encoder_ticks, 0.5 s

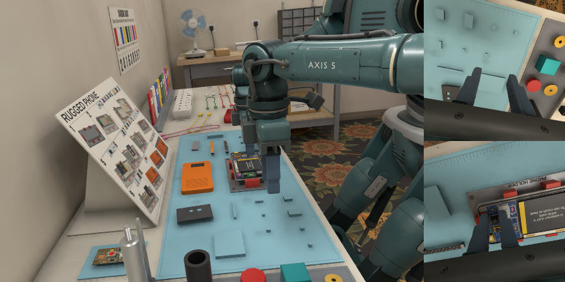R joints 54 24 -72 105 -121 99 -108, 394 -60 44, 0 0 -100, -1 100 0, 16. L joints 72 65 -79 116 81 -89 50, 401 284 124, 0 0 -100, 0 100 0, 40. Torso joints 370. Base. Camera 497 817 408, 0 -94 -35, -100 3 -9
2660,2325,1232,3238,670,3173,818,16,2870,2787,1154,3366,2970,1035,2617,40,370,0,0,2048

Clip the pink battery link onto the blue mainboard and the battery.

2667,2326,1238,3247,680,3184,824,0,2870,2787,1154,3366,2970,1035,2617,40,370,0,0,2048
